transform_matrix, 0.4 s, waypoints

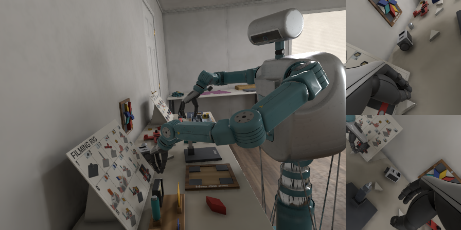R 486 -178 203, 0 0 -100, 99 17 0, 40, tips 15 19 124, 24 74 126, 7 74 125. L 622 159 43, 0 0 -100, -78 63 0, 0, tips 15 -43 124, 24 -51 125, 6 -52 125. Base. Camera 473 1047 454, 9 -98 -19, -99 -7 -8
right matrix: -0.168 0.986 -0.001 0.486 0.986 0.168 0.002 -0.178 0.002 0.000 -1.000 0.203; gripper: 0.040; thumb: 0.015 0.019 0.124; index: 0.024 0.074 0.126; middle: 0.007 0.074 0.125
left matrix: -0.631 -0.776 0.001 0.622 -0.776 0.631 0.000 0.159 -0.001 -0.001 -1.000 0.043; gripper: 0.000; thumb: 0.015 -0.043 0.124; index: 0.024 -0.051 0.125; middle: 0.006 -0.052 0.125
base: 0.000 0.000 0.000

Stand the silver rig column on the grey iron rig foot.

right matrix: -0.171 0.985 0.001 0.486 0.985 0.171 0.002 -0.178 0.001 0.001 -1.000 0.203
left matrix: -0.838 -0.546 0.006 0.637 -0.546 0.838 0.005 0.179 -0.008 0.001 -1.000 0.042; thumb: 0.015 -0.047 0.123; index: 0.024 -0.049 0.124; middle: 0.006 -0.052 0.124
